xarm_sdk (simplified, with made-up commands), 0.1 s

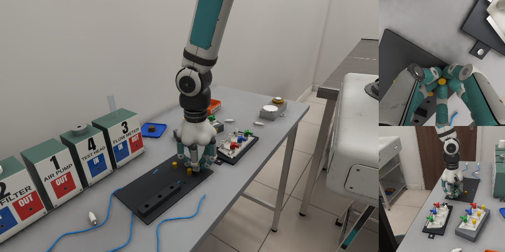R 465 33 24, 0 0 -100, -83 56 0, 15, tips 0 -14 147, 15 -4 147, 10 14 147, -9 12 147, -14 -5 147. Camera 191 502 452, 47 -74 -49, -86 -51 -5
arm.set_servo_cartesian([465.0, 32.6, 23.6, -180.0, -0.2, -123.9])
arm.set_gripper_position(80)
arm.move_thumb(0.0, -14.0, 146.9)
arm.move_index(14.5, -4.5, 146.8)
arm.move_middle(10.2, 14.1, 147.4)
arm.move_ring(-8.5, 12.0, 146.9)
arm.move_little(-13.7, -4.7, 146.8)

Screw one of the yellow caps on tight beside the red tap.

arm.set_servo_cartesian([466.3, 32.7, 22.3, -179.8, 0.0, -123.9])
arm.set_gripper_position(0)
arm.move_thumb(0.0, -8.6, 146.9)
arm.move_index(9.5, -3.0, 146.7)
arm.move_middle(6.2, 8.5, 146.5)
arm.move_ring(-5.6, 7.1, 147.0)
arm.move_little(-8.8, -2.6, 146.8)
